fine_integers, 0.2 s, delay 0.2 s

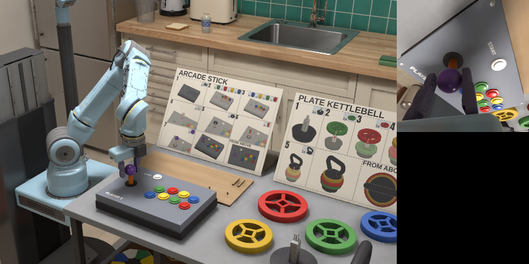R 448 -91 103, -1 0 -100, 33 95 0, 41. Camera 1314 -1195 912, -45 77 -44, 86 51 1
44780,-9064,10310,-5184,-30924,-47,4136

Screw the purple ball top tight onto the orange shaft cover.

42949,-9298,10294,9613,-29869,-12,4135
